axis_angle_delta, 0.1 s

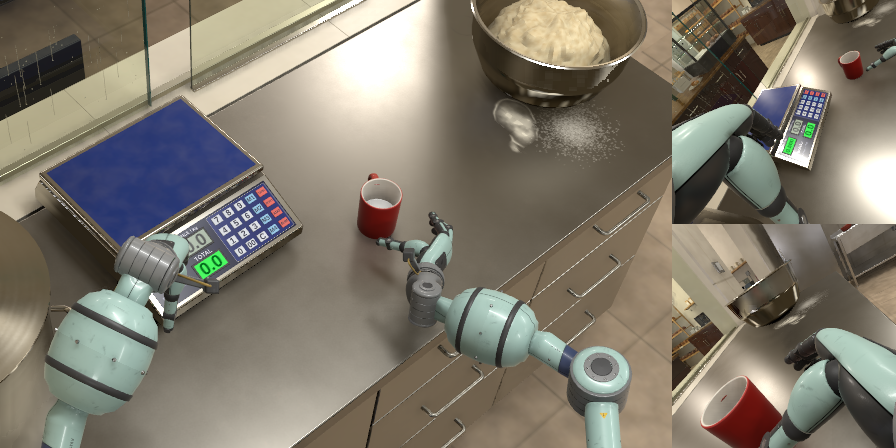R 772 34 81, 75 52 -40, 57 -82 0, 96, tips 15 -12 123, 21 106 124, 4 106 125, -13 107 122. L 394 412 352, 0 0 -100, -100 0 0, 96, tips 15 12 123, 21 -106 124, 4 -106 125, -13 -107 122. Camera -562 249 1675, 64 -4 -77, 4 -100 8

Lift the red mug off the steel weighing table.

right position: 0.5 0.4 -0.2; thumb: 0.0 0.0 0.0; index: 0.0 0.0 0.0
left position: 0.0 0.0 0.0; rotation: -0.41 -0.90 0.13 0.1
